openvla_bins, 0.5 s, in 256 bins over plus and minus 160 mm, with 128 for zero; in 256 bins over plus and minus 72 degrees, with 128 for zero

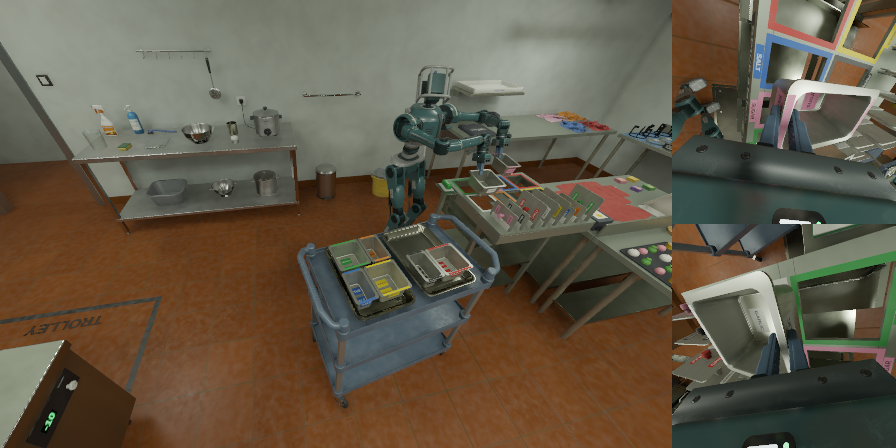R 918 -327 1699, 4 94 33, -21 -31 93, 13. L 1131 -469 1850, 4 95 32, 20 30 -93, 13. Base. Camera 1882, 3 -76 -64

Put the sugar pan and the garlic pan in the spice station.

148 194 130 128 129 128 0 128 128 128 128 128 128 1 128 128 128
